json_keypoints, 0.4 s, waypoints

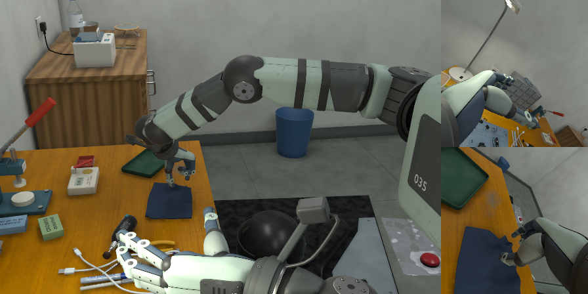R 482 -506 37, 1 0 -100, -78 -62 -1, 26, tips 12 13 104, 13 65 105, 5 37 62, -9 34 55. L 523 110 334, 32 -95 3, -95 -32 4, 81, tips 13 10 103, 18 -89 104, 3 -89 105, -11 -90 102. Camera 527 520 628, -13 -89 -44, -99 14 0
{"right": {"points": [480.4, -505.8, 156.5, 499.9, -491.9, 36.7, 464.3, -520.3, 36.3], "thumb": [12.3, 12.8, 104.2], "index": [12.5, 65.4, 105.3], "middle": [5.3, 36.5, 62.2], "ring": [-8.7, 34.1, 55.3]}, "left": {"points": [484.5, 223.8, 330.1, 475.2, 94.2, 335.8, 570.5, 126.2, 332.1], "thumb": [12.6, 10.3, 103.3], "index": [17.8, -89.0, 104.3], "middle": [3.3, -89.5, 105.3], "ring": [-10.6, -90.1, 102.1]}}

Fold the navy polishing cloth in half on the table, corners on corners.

{"right": {"points": [488.0, -501.2, 139.6, 507.2, -487.5, 19.7, 471.7, -515.5, 19.4], "thumb": [12.6, 13.6, 104.3], "index": [12.4, 65.6, 105.3], "middle": [5.3, 36.6, 62.5], "ring": [-8.7, 34.1, 55.4]}, "left": {"points": [484.4, 223.7, 330.1, 475.1, 94.1, 335.8, 570.4, 126.1, 332.2]}}
